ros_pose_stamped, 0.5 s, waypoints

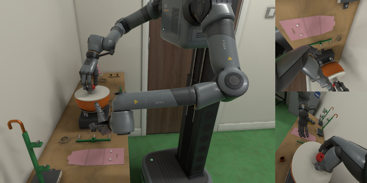R 525 0 211, 0 0 -100, 54 84 0, 41, tips 17 18 124, 26 75 125, 6 75 125, -13 40 65. L 510 187 151, 31 -95 10, 2 11 99, 96, tips 17 13 122, 29 -106 123, 6 -107 124, -18 -107 121. Base. Camera 505 837 579, -22 -87 -44, -97 25 0
right_pose: {position: {x: 0.5253, y: 0.0002, z: 0.2111}, orientation: {x: 0.281, y: 0.960, z: -0.001, w: 0.001}}
right_gripper: {position: 0.0407}
right_thumb: {thumb_x: 0.0168, thumb_y: 0.0181, thumb_z: 0.1236}
right_index: {index_x: 0.0261, index_y: 0.0753, index_z: 0.1251}
right_middle: {middle_x: 0.0056, middle_y: 0.0753, middle_z: 0.1245}
right_ring: {ring_x: -0.0131, ring_y: 0.0398, ring_z: 0.0653}
left_pose: {position: {x: 0.5102, y: 0.1874, z: 0.1508}, orientation: {x: 0.661, y: 0.124, z: 0.098, w: 0.734}}
left_gripper: {position: 0.0960}
left_thumb: {thumb_x: 0.0172, thumb_y: 0.0129, thumb_z: 0.1219}
left_index: {index_x: 0.0291, index_y: -0.1059, index_z: 0.1234}
left_middle: {middle_x: 0.0056, middle_y: -0.1072, middle_z: 0.1244}
left_ring: {ring_x: -0.0180, ring_y: -0.1066, ring_z: 0.1207}
base: {forward: 0.0000, left: 0.0000, turn_left: 0.000}

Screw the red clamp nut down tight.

right_pose: {position: {x: 0.5279, y: -0.0003, z: 0.2122}, orientation: {x: -0.182, y: 0.983, z: -0.002, w: -0.001}}
right_gripper: {position: 0.0401}
right_thumb: {thumb_x: 0.0165, thumb_y: 0.0187, thumb_z: 0.1236}
right_index: {index_x: 0.0265, index_y: 0.0757, index_z: 0.1250}
right_middle: {middle_x: 0.0056, middle_y: 0.0751, middle_z: 0.1245}
right_ring: {ring_x: -0.0132, ring_y: 0.0401, ring_z: 0.0665}
left_pose: {position: {x: 0.5102, y: 0.1876, z: 0.1506}, orientation: {x: 0.661, y: 0.124, z: 0.098, w: 0.734}}
left_thumb: {thumb_x: 0.0176, thumb_y: 0.0136, thumb_z: 0.1212}
left_index: {index_x: 0.0291, index_y: -0.1060, index_z: 0.1239}
left_middle: {middle_x: 0.0056, middle_y: -0.1069, middle_z: 0.1243}
left_ring: {ring_x: -0.0181, ring_y: -0.1067, ring_z: 0.1207}
